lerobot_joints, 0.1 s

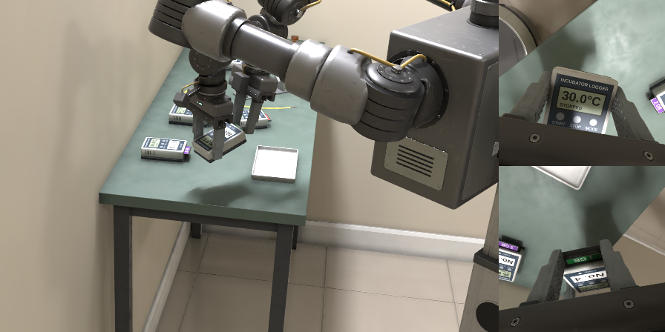R joints 107 -5 -113 83 -55 17 104, 531 76 142, 4 21 -98, -98 21 0, 42. L joints 103 19 -113 94 -70 11 62, 549 164 107, 0 0 -100, 98 -20 0, 64. Torso joints 707. Base. Camera -577 1314 877, 59 -67 -45, -73 -68 6
{"right_j1.pos": 106.8, "right_j2.pos": -5.2, "right_j3.pos": -112.7, "right_j4.pos": 82.8, "right_j5.pos": -55.2, "right_j6.pos": 17.0, "right_j7.pos": 104.3, "right_grip.pos": 38, "left_j1.pos": 102.8, "left_j2.pos": 19.2, "left_j3.pos": -113.0, "left_j4.pos": 93.6, "left_j5.pos": -70.5, "left_j6.pos": 10.7, "left_j7.pos": 62.3, "left_grip.pos": 59, "t1.pos": 706.9, "forward.pos": 0.0, "left.pos": 0.0, "turn_left.pos": 0.0}

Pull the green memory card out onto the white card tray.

{"right_j1.pos": 107.0, "right_j2.pos": -4.8, "right_j3.pos": -112.6, "right_j4.pos": 83.5, "right_j5.pos": -55.3, "right_j6.pos": 16.7, "right_j7.pos": 104.6, "right_grip.pos": 32, "left_j1.pos": 102.8, "left_j2.pos": 19.2, "left_j3.pos": -113.0, "left_j4.pos": 93.7, "left_j5.pos": -70.5, "left_j6.pos": 10.8, "left_j7.pos": 62.2, "left_grip.pos": 50, "t1.pos": 707.0, "forward.pos": 0.1, "left.pos": 0.0, "turn_left.pos": 0.0}
